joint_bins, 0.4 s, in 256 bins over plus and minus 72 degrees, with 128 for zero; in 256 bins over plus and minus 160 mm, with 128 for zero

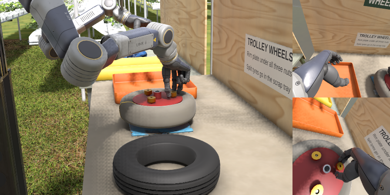R joints 45 49 -86 90 57 -57 -13, 494 -72 110, -1 0 -100, 60 80 0, 36, tips 16 21 125, 24 72 126, 6 73 125, -10 40 66, -22 39 59. L joints 95 30 -68 109 65 -71 18, 462 295 240, 23 -64 -73, -96 -27 -6, 63, tips 15 -8 124, 21 -86 125, 4 -86 125, -12 -87 122, -28 -89 109. Torso joints 717. Base. Camera 285 -1258 457, 9 95 -29, 99 -11 -3

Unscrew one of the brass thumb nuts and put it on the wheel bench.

112 104 139 140 49 94 226 83 127 134 128 129 125 128 128 124 129 128 128 128 128 128 128 128 128 128 128 128 128 128 170 128 128 128 128 128 128 128 128 128 128 128 128 128 128 128 128 128 128 128
